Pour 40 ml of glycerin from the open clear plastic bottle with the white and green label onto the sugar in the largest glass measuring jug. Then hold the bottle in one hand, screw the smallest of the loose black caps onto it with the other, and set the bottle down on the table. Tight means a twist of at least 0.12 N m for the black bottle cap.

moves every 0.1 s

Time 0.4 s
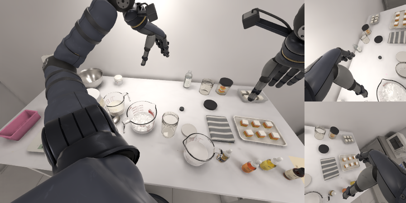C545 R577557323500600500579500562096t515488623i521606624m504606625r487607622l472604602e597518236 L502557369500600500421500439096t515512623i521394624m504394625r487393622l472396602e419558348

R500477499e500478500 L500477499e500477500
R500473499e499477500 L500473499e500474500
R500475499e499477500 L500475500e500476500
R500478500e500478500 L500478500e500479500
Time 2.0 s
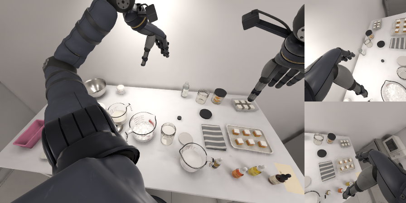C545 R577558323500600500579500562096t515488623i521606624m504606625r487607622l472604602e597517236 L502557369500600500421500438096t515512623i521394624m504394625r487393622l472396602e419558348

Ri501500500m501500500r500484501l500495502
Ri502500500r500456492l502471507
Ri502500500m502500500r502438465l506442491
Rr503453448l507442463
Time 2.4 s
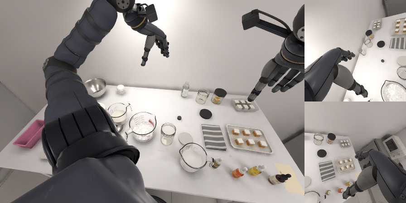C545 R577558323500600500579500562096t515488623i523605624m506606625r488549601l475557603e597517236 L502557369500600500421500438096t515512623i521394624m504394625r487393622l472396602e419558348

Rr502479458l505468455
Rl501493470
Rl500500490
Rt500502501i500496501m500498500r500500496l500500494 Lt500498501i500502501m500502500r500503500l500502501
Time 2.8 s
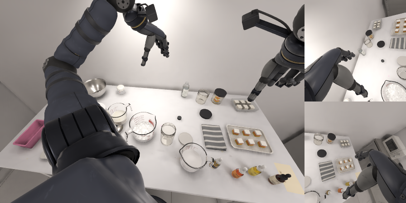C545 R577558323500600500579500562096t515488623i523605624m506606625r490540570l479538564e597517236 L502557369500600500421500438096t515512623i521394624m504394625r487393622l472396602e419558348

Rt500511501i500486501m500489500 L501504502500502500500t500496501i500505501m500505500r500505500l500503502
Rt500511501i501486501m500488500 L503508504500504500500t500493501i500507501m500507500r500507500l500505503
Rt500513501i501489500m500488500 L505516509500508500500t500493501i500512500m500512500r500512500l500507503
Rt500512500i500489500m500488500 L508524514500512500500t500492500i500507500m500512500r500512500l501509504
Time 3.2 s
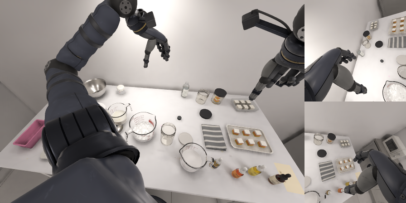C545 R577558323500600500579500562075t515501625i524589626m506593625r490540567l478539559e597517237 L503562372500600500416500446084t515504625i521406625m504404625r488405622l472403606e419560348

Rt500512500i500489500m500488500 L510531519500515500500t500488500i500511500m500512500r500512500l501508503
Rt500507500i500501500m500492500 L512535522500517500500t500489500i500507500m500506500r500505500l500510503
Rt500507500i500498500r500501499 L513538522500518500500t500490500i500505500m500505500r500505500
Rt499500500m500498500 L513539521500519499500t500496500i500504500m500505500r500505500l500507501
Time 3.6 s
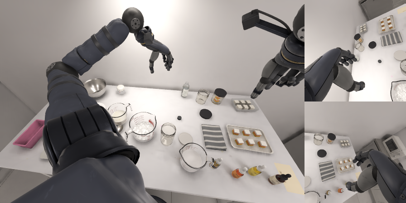C545 R577558323500600500579500562056t515512625i524584626m506583625r490540566l478539559e597517236 L509578381500600500405499469062t515491625i521414625m504414625r488414622l472414609e419563348

Rt500503500m500496500 L514540518500519499500t500496500i500505500m500505500r500505500
Ri500499500m500498500 L515539515501519500500t500496500m500505500r500504500
Rt501515498i500494499m500493498r500500498l501500499 L510526510501512500500t500498500i500501500m500501500
Rt500501500i500499500m500499500r500500501l501500500 L504510504t500489499i500505500m500503500
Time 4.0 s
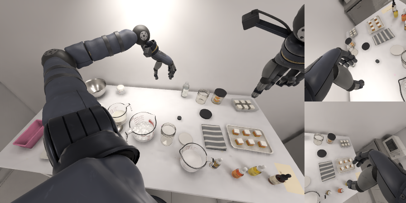C545 R577558323500600500579500562044t515520624i524579625m506577624r490540565l479539559e597517236 L513592386499600500400499490054t515488625i521418625m504419625r488418622l473417610e420553349

Ri500499500r500500501 L501501500500501499500t500499500i500501500m500501500
R499499499 Li500501500
Le501508500
Le502515501
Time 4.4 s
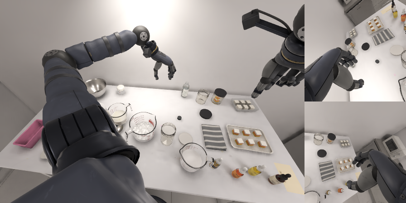C545 R577558323500600500579500562050t515514625i524579626m506579625r490540566l479539559e597517236 L513592387500600500400500491051t515486624i521420625m504420625r488419622l473417610e420553350

Le503521501
Le505526501
L500501500t500499500i500501500m500501500r500502500l500501500e507528501
L505513504500506500500e514529504
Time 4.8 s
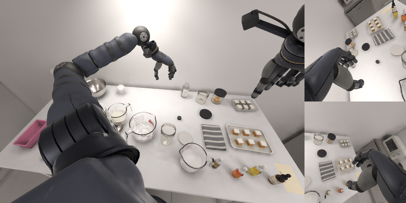C545 R577558323500600500579500562050t515514625i524579626m506579625r490540566l479539559e597517236 L514592387501600500400501492051t515486625i521420625m504420625r488419622l473418610e423564350

L512530509500514500500e524532507
L518540509500518500500e531535508
L522541506500519500500
L523540501500519500500
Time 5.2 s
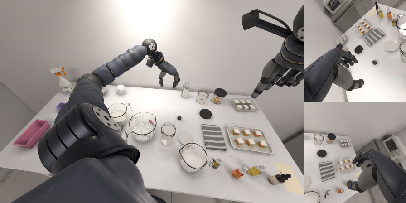C545 R577558323500600500579500562050t515514625i524579626m506579625r490540566l479539559e597517236 L522609390500600499402501519050t515486625i521421625m504421625r488420622l473418610e435579353

L524538497501519500500
L523538493501519500500
L522538491501519500500
L521540490500519500500
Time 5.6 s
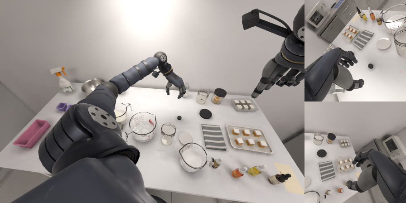C545 R577558323500600500579500562050t515514625i524579626m506579625r490540566l479539559e597517236 L532626387500600500411500546050t515486625i521421625m504421625r488420622l473418610e449589354

L520540490500518500500
L519540488500518500500
L518540487501519500500
L517536488501517500500
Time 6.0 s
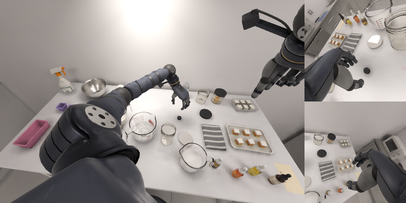C545 R577558323500600500579500562050t515514625i524579626m506579625r490540566l479539559e597517236 L540644382500600500427500569050t515486625i521421625m504421625r488420622l473418610e463595352

L515531490500515500500
L511523493500511500500
L507515495500507500500
L502507497
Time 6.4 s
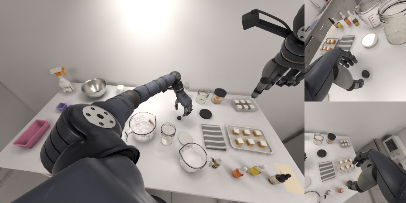C545 R577558323500600500579500562050t515514625i524579626m506579625r490540566l479539559e597517236 L544653379500600500438500579050t515486625i521421625m504421625r488420622l473418610e473598350

hold
hold
L500500500
Lt500498500i500503500m500503500r500502500l500501500
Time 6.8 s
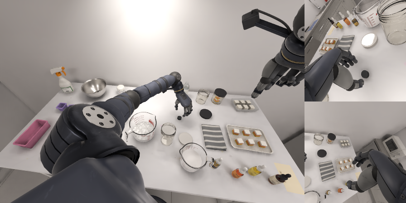C545 R577558323500600500579500562050t515514625i524579626m506579625r490540566l479539559e597517236 L544653379500600500438500579050t515486625i521421625m504421625r488420622l473418610e473598350

L501505500t500496500i500502500m500501500l500503500
L501510499t500499500m500502500l500500499
L501518498t500497500i500502500r500502500l500503500
L501524499t500492499i500505500m500503500r500503500l500503500
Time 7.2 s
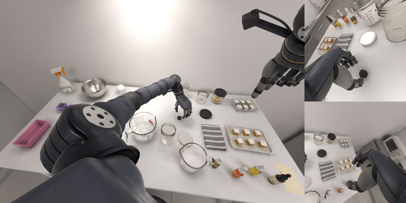C545 R577558323500600500579500562050t515514625i524579626m506579625r490540566l479539559e597517236 L545659379500600500438500578044t515483625i521424626m504423625r488423622l472421609e475599349

L501525499t500499500i500501500m500501500
L501521499t500493499i500504499m500503499
L500514499t500502500i500499500m500501500
L500507500t500499500i500502500m500502500r500503500l500502500
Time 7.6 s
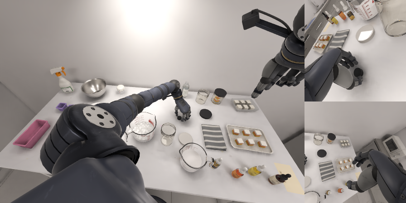C545 R577558323500600500579500562050t515514625i524579626m506579625r490540566l479539559e597517236 L545667378500600500438500578037t515478624i521426625m504426625r488425622l473423609e478601347

L500504500t500497500i500504500m500504500r500505500l500504500
L500504500t500497500i500505500m500505500r500505500l500504500
Lt500497500i500505500m500505500r500505500l500504500
Lt500497500i500504500m500504500r500505500l500505500
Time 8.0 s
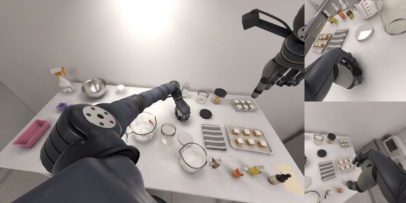C545 R577558323500600500579500562050t515514625i524579626m506579625r490540566l479539559e597517236 L545668378500600500438500578029t515475624i521432625m504431625r488431622l472428609e479601347

Li500505500m500505500r500505500l500505500
Lt500497500i500505500m500504500r500505500l500505500
Lt499497500i500505500m500504500r500505500l500505500
Lt500501500i501500500m500505500r500505500l500505500
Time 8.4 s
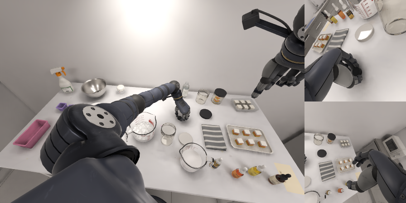C545 R577558323500600500579500562050t515514625i524579626m506579625r490540566l479539559e597517236 L545668378500600500438500578023t515474624i521436626m504435625r488438622l472435609e479601347

Lt500495499i500502499m500501500l500505500
Lt501487497i500506498m500502499
L500496499500501500500t501483496i499508498
L500491499t501487496i499507498m500503498
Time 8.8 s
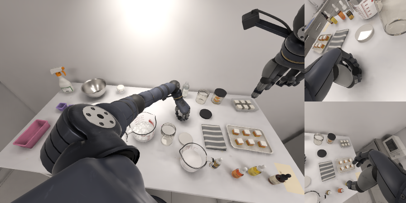C545 R577558323500600500579500562050t515514625i524579626m506579625r490540566l479539559e597517236 L545667378500600500439500579021t515471624i521436625m504434626r488440622l472439609e479601347

L502484497500502500500t501487497i499509498m500506498r500502500l500502500
L504477494500504500500
L509472488500508500500t501487497i500510497
L514471482500511500500t501486496
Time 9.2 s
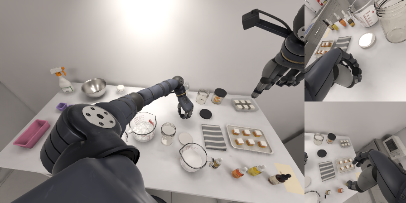C545 R577558323500600500579500562050t515514625i524579626m506579625r490540566l479539559e597517236 L548657374500600500446500584020t515472624i521437625m504435625r488442622l472440609e477600348

L519477475500514500500t501485496
L523485470500516500500e518496499
L524497468500517500500t502484495
L524507468499517500500i499509497m500506498
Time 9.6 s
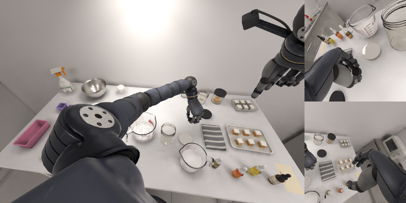C545 R577558323500600500579500562050t515514625i524579626m506579625r490540566l479539559e597517236 L557652362500600501467500595020t515471624i521437625m504435625r488442622l472440609e484599348

L520517472499515500500t502483495i499510497
L516522478500513500500
L511525485500510500500t501483495i499511497
L507523491500506500500m501507497
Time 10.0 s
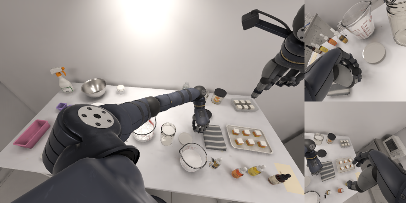C545 R577558323500600500579500562050t515514625i524579626m506579625r490540566l479539559e597517236 L563661354500600500484500599020t516471624i521437625m503435625r488442622l472440609e495600343

L503519496500503500500i499512496
L501515499
L500510500
L500507499
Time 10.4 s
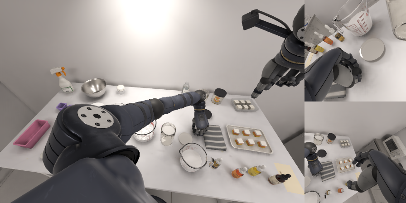C545 R577558323500600500579500562050t515514625i524579626m506579625r490540566l479539559e597517236 L564668352500600500486500599020t515471624i521437625m504436625r488442622l472440609e499601340

hold
hold
Lt501484495i500509497m500505498
Lt500493498i500504499m500502499
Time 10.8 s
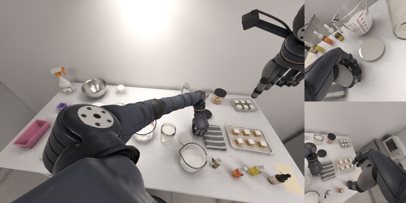C545 R577558323500600500579500562050t515514625i524579626m506579625r490540566l479539559e597517236 L564668352500600500486500599020t515471624i521437625m504436625r488442622l472440609e500601340

Lt500501500i500499500m500499500
Lt500502500i500498500m500498500r500498500l500498500
Lt500503500i500497500m500497500r500496500l500496500
Lt500503500i500496500m500496500r500495500l500495500
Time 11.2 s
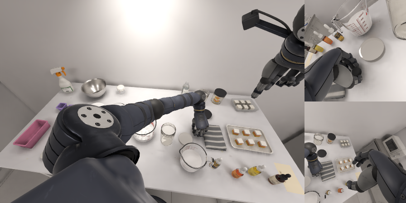C545 R577558323500600500579500562050t515514625i524579626m506579625r490540566l479539559e597517236 L564668352500600500486500599026t515475624i521434625m503433625r488439622l472438609e499601340

Lt500505500i500493500m500494500r500491500l501491500
Lm500496500r500490500l500490500
L500500500t500502500r500491500l500491500
hold
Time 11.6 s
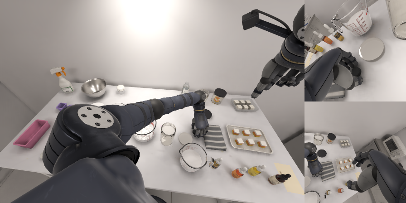C545 R577558323500600500579500562050t515514625i524579626m506579625r490540566l479539559e597517236 L564668352500600500486500599035t515478624i521428625m503428625r488428622l472427609e500601340

Lt500502500i500498500m501498500r500496500l500496500
L500496500t500508500i500490500m501492500r500491500l500491500
L500490500t500502500i500495500m500497500r500498500l500497500
L499484501501501500500t500508500i500492500m500492500r500492500l501493500
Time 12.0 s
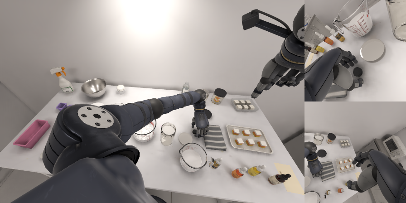C545 R577558323500600500579500562050t515514625i524579626m506579625r490540566l479539559e597517236 L564666353500600500486500599046t515483624i521422625m504423625r488422622l472420610e499601341

L499480503502503501500t500502500i500499500m500498500r500498500l500498500
L499478505504506502500t500507500i500494500m500493500r500493500l500493500
L499480508506509503500t500502500i500499500m500498500r500499500l500499500
L498484511508512503500t500506500i500495500m500494500r500494500l500495499
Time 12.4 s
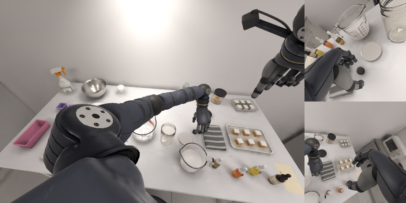C545 R577558323500600500579500562050t515514625i524579626m506579625r490540566l479539559e597517236 L563657356497600507497492600056t515488624i521417625m504417625r488417622l472415610e498598343

L497488512510514504500t500502500i500499500m500499500r500498500l500499499
L496491514511515505500t500506500i500495500m500495500r500494500l501497500
L496491514510516505500t500502500i500498500m500499500r500499500
L496491513510515505500t500506500i500494500m500494500r500495500l501497500
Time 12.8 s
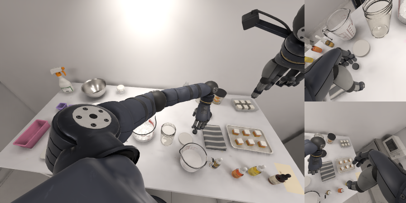C545 R577558323500600500579500562050t515514625i524579626m506579625r490540566l479539559e597517236 L562653362494597524521478595064t515493624i521413625m504414625r488413622l473411609e502593345

L497492513510515504500t500502500i500498500m500498500r500499500l500498499
L496492514510515504500t500504500i500496500m500496500r500496500l499496498
L496492514511515505500i500498500
L495495514511515505500t500503500i500498500m500497500r500497500l499494498
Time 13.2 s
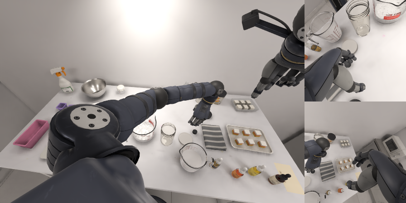C545 R577558323500600500579500562050t515514625i524579626m506579625r490540566l479539559e597517236 L560649369495591540543466583073t515497624i521409626m504409625r488409622l473411609e503590346

L496496514510516504500i500498500
L495498515510515504500
L495500515510515505500t500501500m500499500r500499500
L495501516510515505500
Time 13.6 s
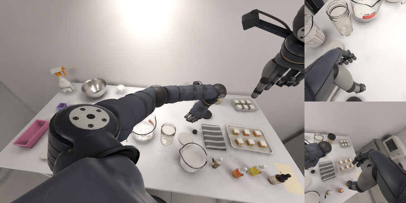C545 R577558323500600500579500562050t515514625i524579626m506579625r490540566l479539559e597517236 L558649376500584554563458565076t515499624i521408626m504408625r487407622l472406607e502588347

L495500516511515504500t500501500i500499500m500499500r500499500l500499500
L495500516511515504500
L495501516510515505500e493495505
R499504501500499500500 L494501517510515505500
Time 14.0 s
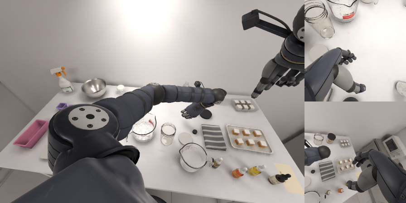C545 R577558323500600500579500562050t515514625i524579626m506579625r490540566l479539559e597517236 L556649384509575566579454542077t515499624i521407626m504407625r487407622l472405607e500587349

R498511503500497500500 L494501517510515504500
R497521506500494500500 L494501516510515504500
R496530510500492500500 L494501516511515504500
R495539512500490500500 L495501517511515504500
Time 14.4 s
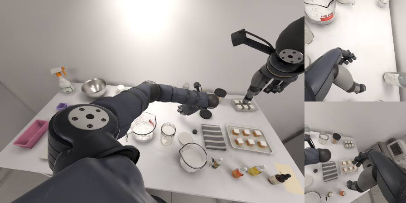C545 R576568326500600500572500569050t515514625i524579626m506579625r490540566l479539559e598521238 L554649391521565574588455515077t515499624i521407626m504407625r487407622l472405607e495586352

R494545514500488500500 L495501517510515505500
R494548515500487500500 L494500517510515505500
R494549514501486500500 L494500517510515504500
R493548514501486500500 L494500517510515504500
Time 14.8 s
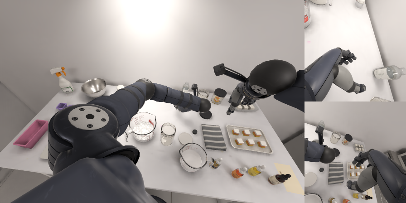C545 R573589332500600500557500582050t515514625i524579626m506579625r490540566l479539559e600533242 L552649399534555576591461488077t515499624i521407626m504407625r487407622l472405607e489585354

R493548514500487500500 L494500517510515505500
R493548515500487500500 L494500517510515504500
R493549515501487500500 L494499518510515504500
R494548515501487500500 L494499517510516504500
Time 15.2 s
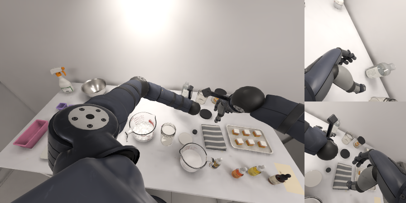C545 R570611339500600500539500592050t515514625i524579626m506579625r490540566l479539559e600546246 L550648407548546575588471462077t515499624i521407626m504407625r487407622l472405607e483584356

R494548514501487500500 L494498517511516504500
R494548514501487500500e493536507 L493497517511515504500
R493548515500487500500e490549505 L494497518510515505500
R494548515500487500500e486556504 L494497518510515505500
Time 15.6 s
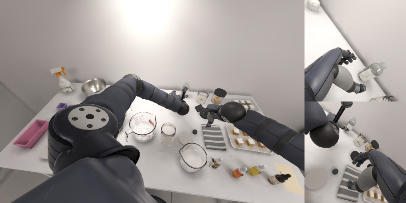C545 R567631346500600499520501598050t515514625i524579626m506579625r490540566l479539559e596562250 L549647414562538568577484439077t515499624i521407626m504407625r487407622l472405607e476582358

R494548514501487500500e482556502 L494497518510515504500
R495544513501488500500e479547502 L494497516510514504500
R495538511501490500500e479532505 L495497514508512503500
R496528508501493500500 L496498510506508502500
